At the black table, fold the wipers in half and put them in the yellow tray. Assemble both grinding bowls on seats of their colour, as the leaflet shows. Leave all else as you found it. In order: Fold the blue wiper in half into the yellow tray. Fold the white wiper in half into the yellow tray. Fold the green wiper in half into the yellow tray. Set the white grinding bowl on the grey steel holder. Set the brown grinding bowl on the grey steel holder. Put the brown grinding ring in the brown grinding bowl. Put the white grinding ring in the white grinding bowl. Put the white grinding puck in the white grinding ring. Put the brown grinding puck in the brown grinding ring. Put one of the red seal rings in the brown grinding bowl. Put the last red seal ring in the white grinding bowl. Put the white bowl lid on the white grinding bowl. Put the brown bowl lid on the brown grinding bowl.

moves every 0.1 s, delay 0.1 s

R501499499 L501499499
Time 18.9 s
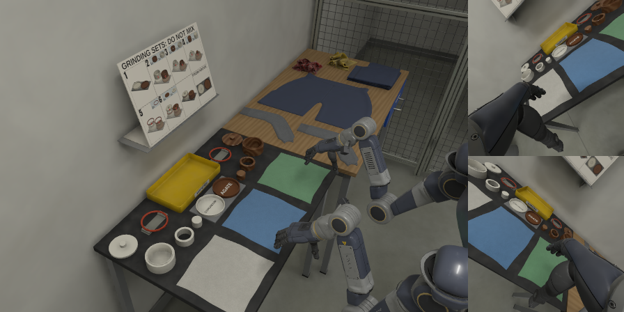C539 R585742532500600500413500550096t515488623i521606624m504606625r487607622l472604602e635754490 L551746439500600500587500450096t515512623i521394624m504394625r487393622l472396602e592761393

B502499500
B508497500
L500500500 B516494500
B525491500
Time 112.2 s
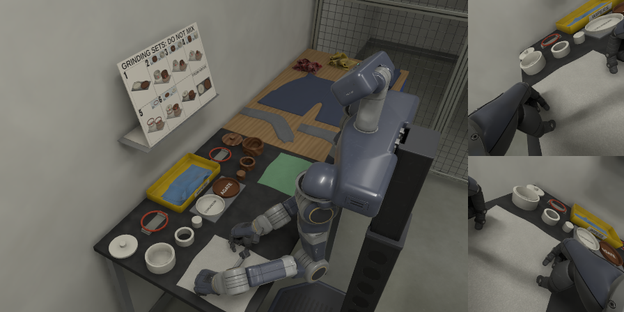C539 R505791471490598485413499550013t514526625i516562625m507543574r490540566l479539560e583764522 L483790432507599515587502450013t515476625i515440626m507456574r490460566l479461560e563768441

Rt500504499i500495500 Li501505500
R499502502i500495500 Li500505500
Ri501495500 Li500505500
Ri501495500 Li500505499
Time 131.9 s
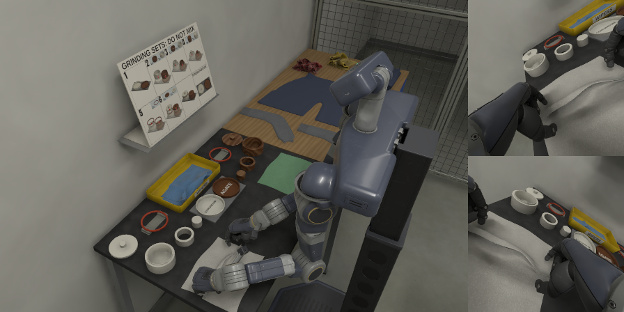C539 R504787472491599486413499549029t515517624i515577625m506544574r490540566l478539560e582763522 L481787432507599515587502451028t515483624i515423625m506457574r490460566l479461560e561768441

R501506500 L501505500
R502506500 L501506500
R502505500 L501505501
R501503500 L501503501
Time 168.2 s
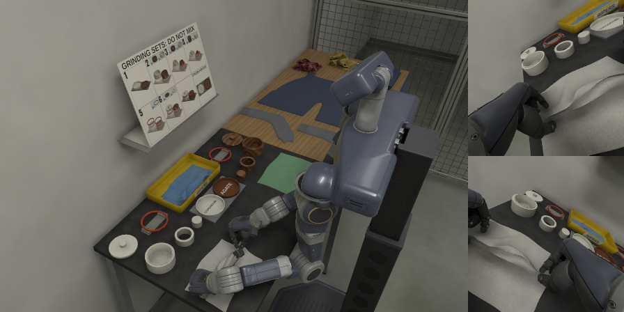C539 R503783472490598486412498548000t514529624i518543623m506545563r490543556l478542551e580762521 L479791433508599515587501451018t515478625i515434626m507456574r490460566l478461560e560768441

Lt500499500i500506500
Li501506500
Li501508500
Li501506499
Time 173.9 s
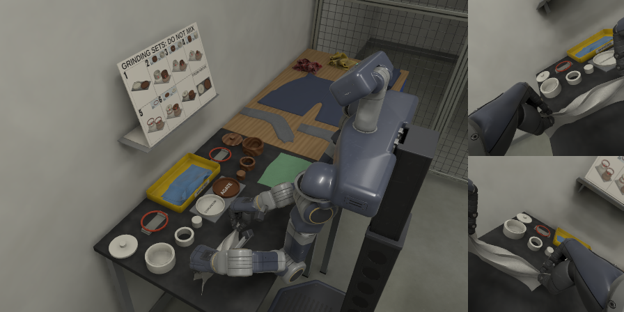C539 R501758473476597493415482549000t514529624i518543623m506545563r490543556l478542551e573758517 L479759433493597524585518451000t515469625i518453624m507455562r490457556l478458551e545768439

R501494501 L501494500
R501496500501500501500 L501497501501500501500
R501499500500500501500
hold
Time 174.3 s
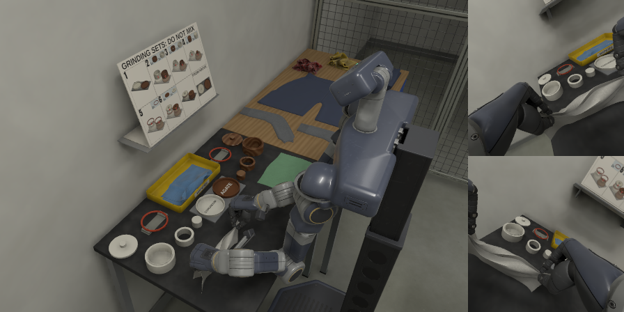C539 R501756473474596495415479549000t514529624i518543623m506545563r490543556l478542551e572757517 L478757433491596526585521451000t515469625i518453624m507455563r490457556l478458551e544767439

L502499500
hold
hold
hold
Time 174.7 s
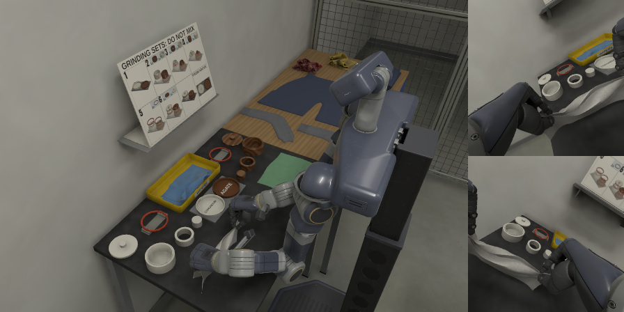C539 R501756473473596495415479549000t514529624i518543623m506545563r490543556l478542551e572758517 L479757433491596526585521451000t515469625i518453624m507455562r490457556l478458551e544767439

hold
hold
hold
hold
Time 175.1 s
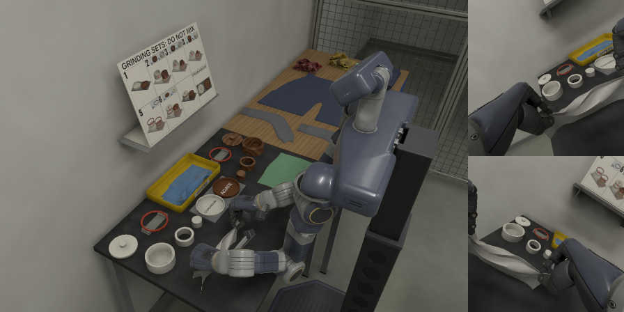C539 R501756473473596495415479549000t514529624i518543623m506545563r490543556l478542551e572758517 L479757433491596526585521451000t515469625i518453624m507455562r490457556l478458551e544767439

hold
hold
hold
hold
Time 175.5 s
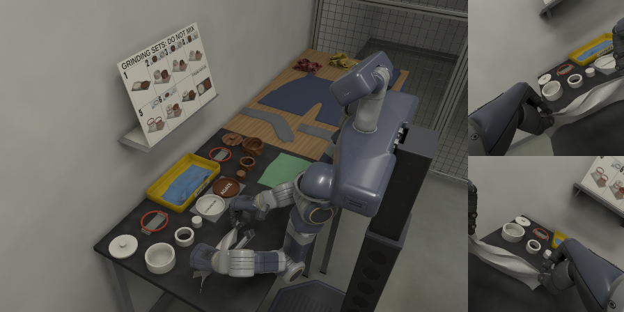C539 R501756473473596495415479549000t514529624i518543623m506545563r490543556l478542551e572758517 L478757433491596526585521451000t515469625i518453624m507455562r490457556l478458551e544767439

hold
hold
hold
R501499501 L501499501
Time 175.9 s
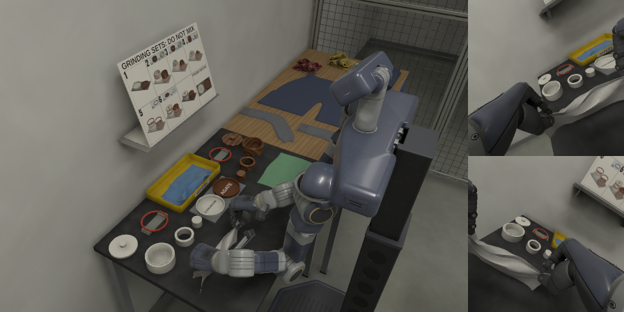C539 R501756473473596495415479549000t514529624i518543623m506545563r490543556l478542551e572758517 L479757433491596526585521451000t515469625i518453624m507455562r490457556l478458551e544767439

R499499502 L498499502
R496499504 L495500504
R493500506 L493501506
R490501507501500501500 L491501507500500501500
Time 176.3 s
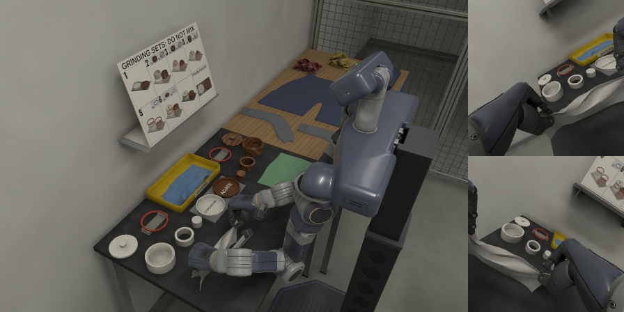C539 R499756474473596495415479549000t514529624i518543623m506545563r490543556l478542551e572758517 L477757434491596526585521451000t515469625i518453624m507455562r490457556l478458551e544767439

R489501507 L490502508
R489501507 L489503508
R490503507500500501500 L489504507500499501500
R491503507501500502500 L490504507
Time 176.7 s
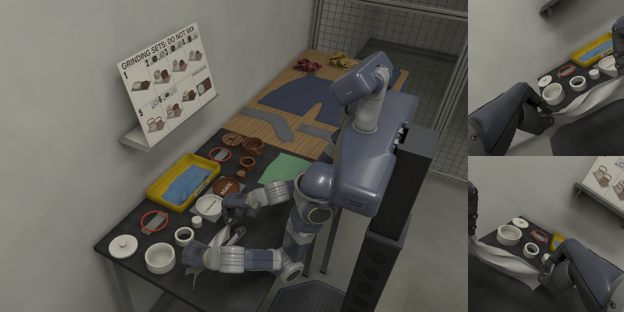C539 R494757477473596496415478549000t514529624i518543623m506545563r490543556l478542551e571757518 L471759437490596526585522451000t515469625i518453624m507455563r490457556l478458551e543767440

R491504507 L492505507500500501500
R491504506 L492506506501500502500
R492504506500500501500 L492507506
R493504506 L493507506
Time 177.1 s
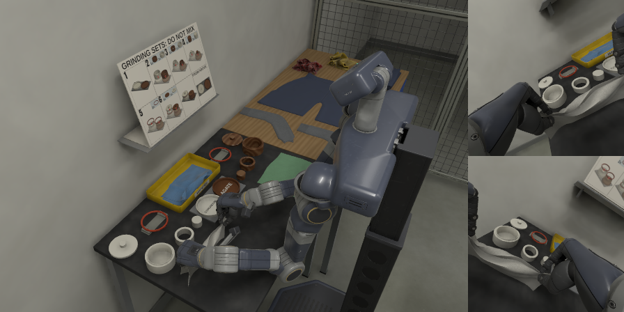C539 R489759479471596497416476548000t514529624i518543623m506545563r490543556l478542551e571757520 L467762440488596527584524452000t515469625i518453624m507455562r490457556l478458551e544767440

R493507506501500501500 L493508506500500501500
R492508506 L493510506
R493509505500500502500 L494512505500500501500
R495511504 L495512504
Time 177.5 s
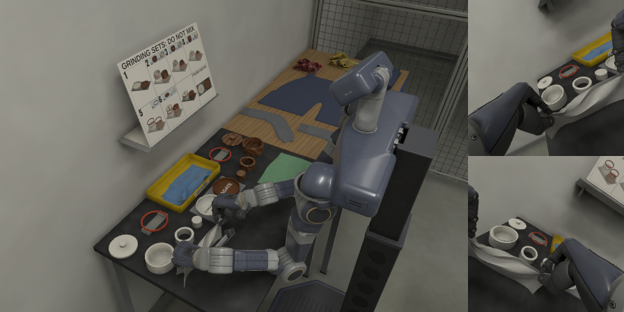C539 R485763482470595497416475548000t514529624i518543623m506545563r490543556l478542551e571758521 L463766443488596527584524452000t515469625i518453624m507455562r490457556l478458551e545768440

R498510502 L498511503501500501500
R501509500 L501510501
R505509498 L504510499
R509509496 L506509498
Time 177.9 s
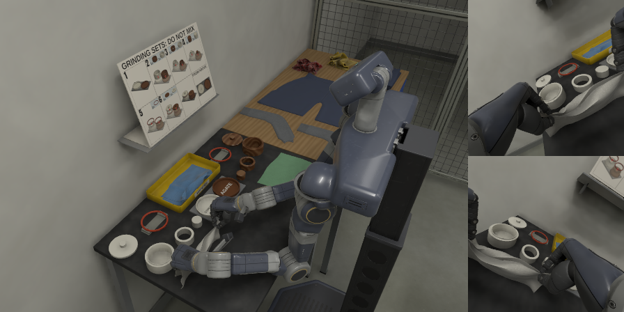C539 R484767483469595497416474548000t514529624i518543623m506545563r490543556l478542551e573759522 L462771443487595528584526452000t515469625i518453624m507455562r490457556l478458551e549768441

R512509494 L509509497
R512509493 L509508497
R512509493 L509507497
R512510494 L508507497
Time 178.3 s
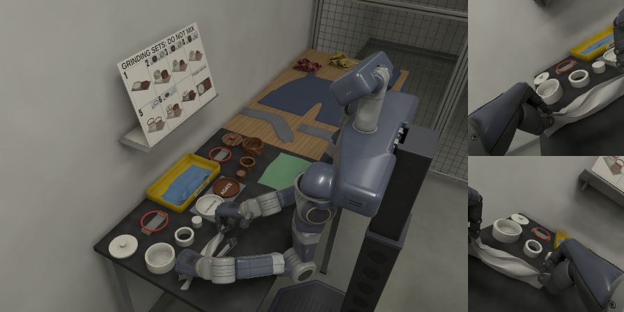C539 R489772480469595497416474548000t514529624i518543623m506545563r490543556l478542551e576760522 L465775442487595528584526452000t515469625i518453624m507455563r490457556l478458551e553768441

R510509495 L507507497
R510510495 L507507497
R510510495 L507506498
R510509495 L507506498
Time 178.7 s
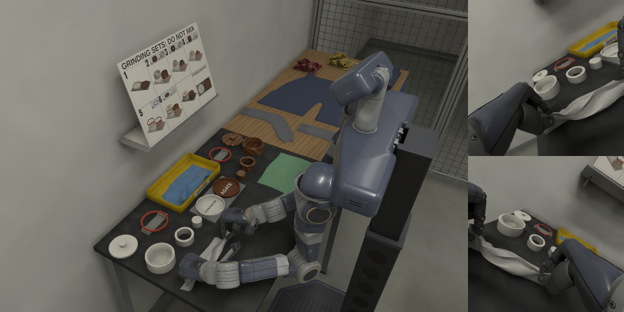C539 R493776477469595497416474548000t514529624i518543623m506545563r490543556l478542551e579762522 L468779441487595528584526452000t515469625i518453624m507455562r490457556l478458551e557769441

R510509495 L506506498
R510510495 L505506498
R510509495 L504505499
R510509494 L503506500
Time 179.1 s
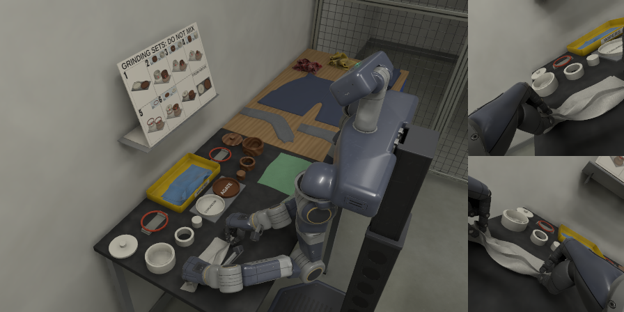C539 R497781475469595497416474548000t514529624i518543623m506545563r490543556l478542551e582763522 L470782440487595528584526452000t515469625i518453624m507455562r490457556l478458551e560768441

R510509494i506473482 L502506501
R510509495 L502506501
R510508495 L502505501
R509506496 L502504501
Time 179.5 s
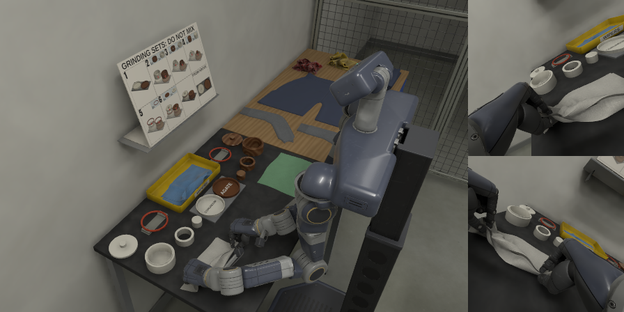C539 R501785472469595497416474548000t514529624i518543623m506545563r490543556l478542551e584764522 L470785440487595528584526452000t515469625i518453624m507455562r490457556l478458551e562768441

R507504497 L501503500
R505503498 L501502500
hold
R501500500
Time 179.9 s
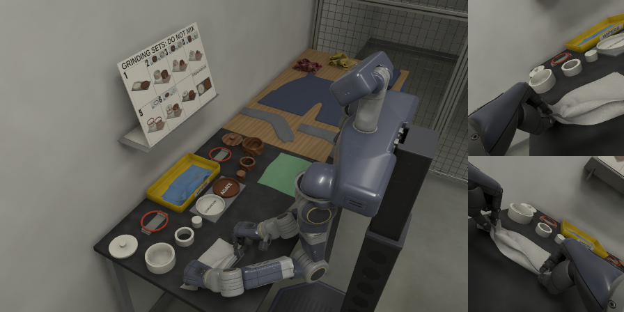C539 R503787471469595497416474548000t514529624i518543623m506545563r490543556l478542551e585764522 L470786440487595528584526452000t515469625i518453624m507455563r490457556l478458551e563768441

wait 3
Lt500492498i499501499m500501503r500501502l500501501
L502499500t500504500i497482503m500502507r500501504l501502505
Lt500511500i497475502m500500508r500503507l501503506
Lt500513500i498474501m500500506r500502507l501502506
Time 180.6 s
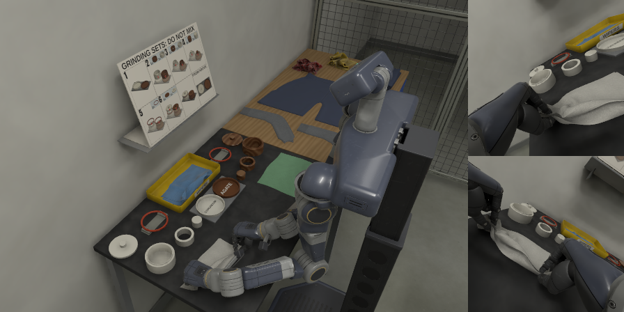C539 R503787471469595497416474548000t514529624i518543623m506545563r490543556l478542551e585764522 L470786440487595528584526452000t515468624i517451625m507456566r490458558l478459553e563768441

Li499483499m500500505r500501505
Li500494499m499500502r500500502
Lt500501500m499500502r500500502l500500501
Li500501499m500500501r500500501
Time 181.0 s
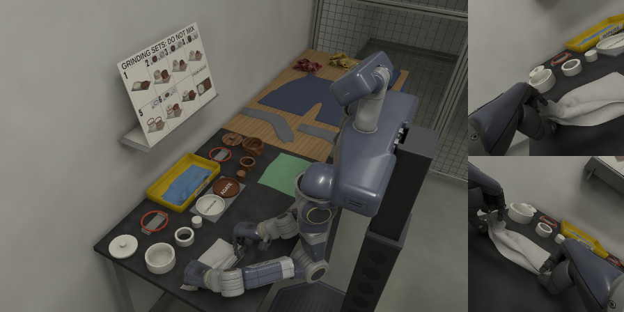C539 R503787471469595497416474548000t514529624i518543623m506545563r490543556l478542551e585764522 L471786440487595528584526452025t515481624i515424626m506456573r490460565l479461559e563768441

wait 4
L502499500
L502498500
hold
hold
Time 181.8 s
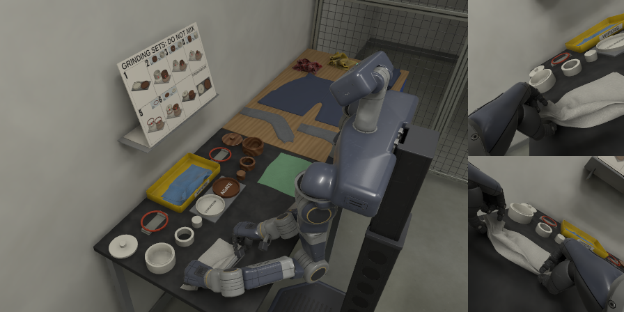C539 R503787471469595497416474548000t514529624i518543623m506545563r490543556l478542551e585764522 L471786440487595528584526452025t515481625i515426625m506456574r490460566l479461559e563768441

L502499500
hold
L502499500
L502499500
hold
L502499500
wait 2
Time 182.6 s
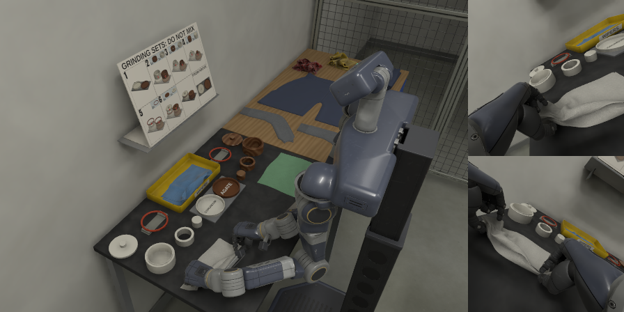C539 R503787471469595497416474548000t514529624i518543623m506545563r490543556l478542551e585764522 L471786440487595528584526452025t515481625i515426625m506456574r490460566l479461559e564768441

L501499500
hold
Lt500504500i500496500
L502497500t500507500i500493500
L503495500
L503492499
L503491499
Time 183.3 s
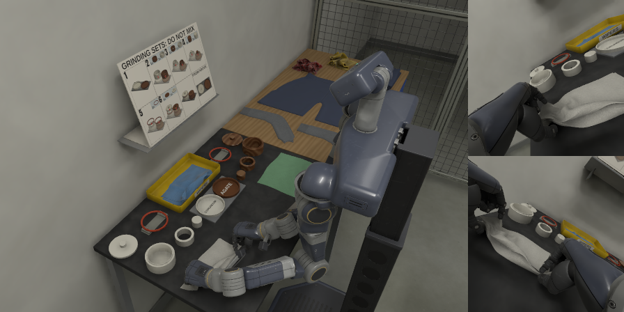C539 R503787471469595497416474548000t514529624i518543623m506545563r490543556l478542551e585764522 L472785439487595528584526452034t515487625i515420625m506456574r490460566l479461559e564768441

L502490500
L501490500499500499500
L499489500498500497500
L497489501497500494500
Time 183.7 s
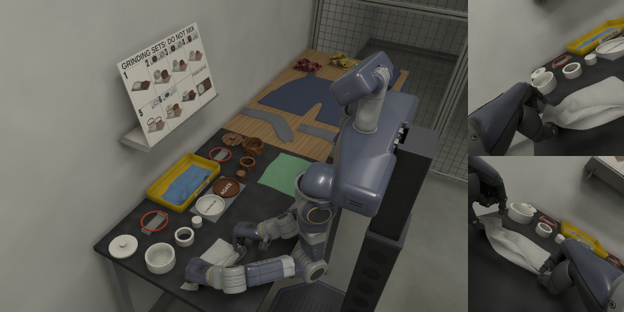C539 R503787471469595497416474548000t514529624i518543623m506545563r490543556l478542551e585764522 L472781439487595527584525452035t515488625i515419625m506456574r490460566l479461559e562768441

L496490501495500492500
L496492501495500492500
L496494501496499493500
L497495501496499495500
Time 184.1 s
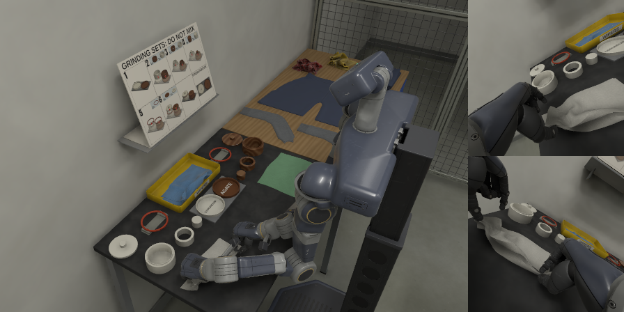C539 R503787471469595497416474548000t514529624i518543623m506545563r490543556l478542551e585764522 L470777439498598521586513451035t515488625i515419625m506456574r490460566l479461559e552768441

L499497500498500497500
L501498500
hold
hold
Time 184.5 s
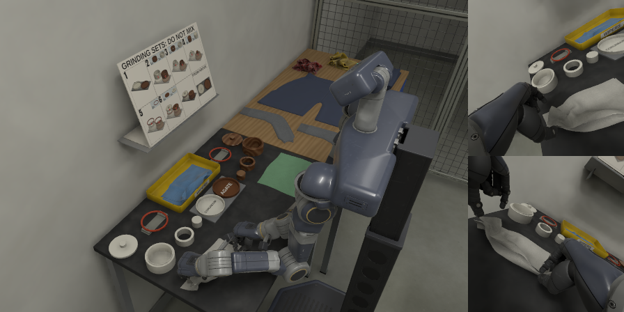C539 R503787471469595497416474548000t514529624i518543623m506545563r490543556l478542551e585764522 L469776439503598518587507451035t515488625i515419625m506456574r490460566l479461559e548768441

L501499501498500499500t501495500i500504500
L500497502497500498500
L498496503496501496500t501490499i501508499m500500497r500500498l500499498
L498496504494501494500t500499500i500502500m499500500r500500501l500499500
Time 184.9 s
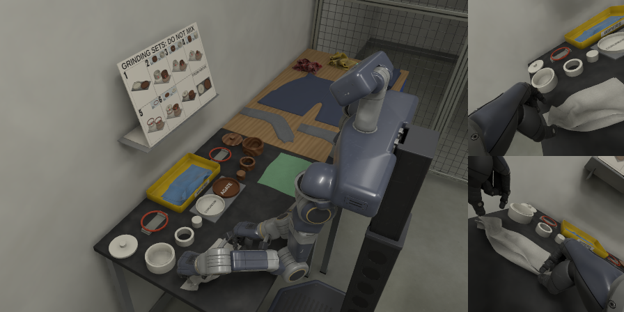C539 R503787471469595497416474548000t514529624i518543623m506545563r490543556l478542551e585764522 L469776439504599516587504451030t515484625i515422625m506456574r490460566l479461559e547768441

L497496504493500493500m500500501r500500501l500500501
L497496504493500493500
L497497504493500493500
L497498504492501493500
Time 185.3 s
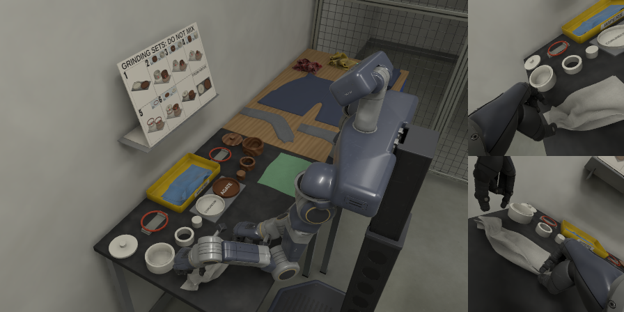C539 R503787471469595497416474548000t514529624i518543623m506545563r490543556l478542551e585764522 L468774440515599507586491451028t515483624i515424625m506456574r490460566l478461560e539766441

L497498504492501493500
L497499505493501493500
L496499505493501493500
L496500504493501493500
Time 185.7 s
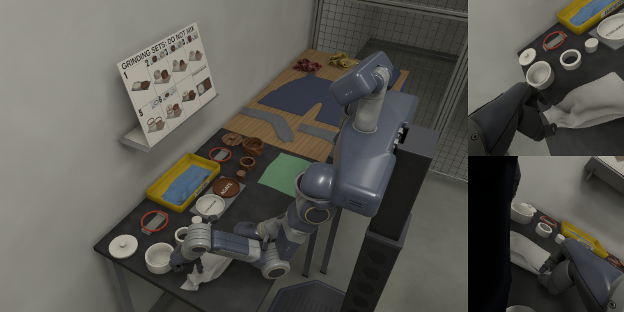C539 R503787471469595497416474548000t514529624i518543623m506545563r490543556l478542551e585764522 L467774441526597495584475452028t515483624i515424625m506456574r490460566l478461560e532764442

L497501505493501493500
L496503505493501493500
L496504505493501493500
L496506504493501493500
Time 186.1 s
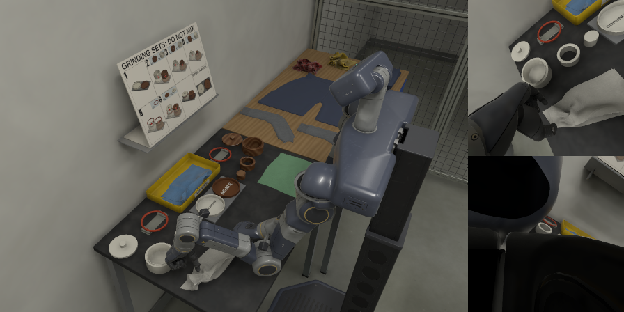C539 R503787471469595497416474548000t514529624i518543623m506545563r490543556l478542551e585764522 L465775443536592485580461454028t515483624i515424625m506456574r490460566l478461560e526762442

L497506504493501494500
L497506504494501495500
L498505503496501496500
L499503502498501498500
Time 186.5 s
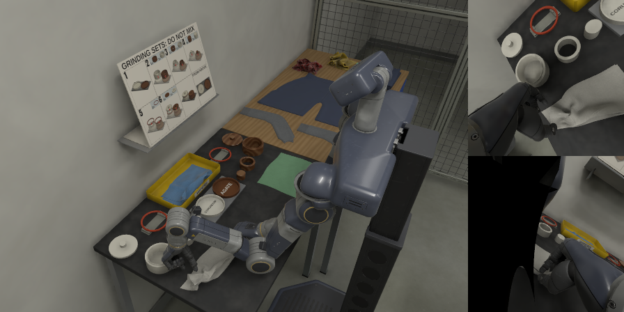C539 R503787471469595497416474548000t514529624i518543623m506545563r490543556l478542551e585764522 L463777444545586475574449457028t515483624i515424625m506456574r490460566l478461560e522760443

L500501501499500499500
hold
hold
hold
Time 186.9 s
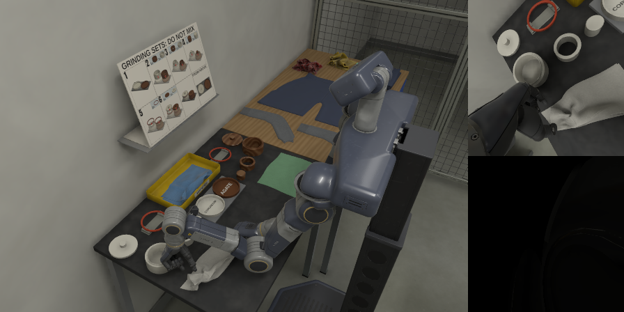C539 R503787471469595497416474548000t514529624i518543623m506545563r490543556l478542551e585764522 L462778444547584473573446458028t515483624i515424625m506456574r490460566l478461560e521759444

L502501500
L502502500
L501503501
L501504501
L501505500
